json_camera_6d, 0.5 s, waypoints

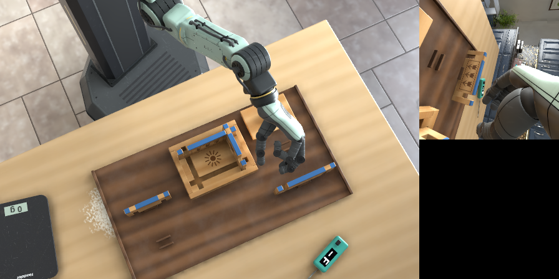R 155 55 1198, -25 88 40, 96 27 1, 36, tips 19 29 149, 31 84 151, 8 84 150, -14 49 79. Base. Camera 1315, 0 -26 -96
{"arm": {"position": [0.155, 0.055, 1.198], "rotation": [0.102, -0.388, 0.916, 0.963, 0.270, 0.007], "gripper": 0.036, "thumb": [0.019, 0.029, 0.149], "index": [0.031, 0.084, 0.151], "middle": [0.008, 0.084, 0.150], "ring": [-0.014, 0.049, 0.079]}, "base": [0.000, 0.000, 0.000]}

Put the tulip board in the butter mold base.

{"arm": {"position": [0.220, 0.078, 1.200], "rotation": [0.470, -0.254, 0.845, 0.671, 0.725, -0.155], "gripper": 0.036, "thumb": [0.019, 0.029, 0.149], "index": [0.031, 0.084, 0.150], "middle": [0.008, 0.084, 0.150], "ring": [-0.014, 0.048, 0.079]}, "base": [0.000, 0.000, 0.000]}
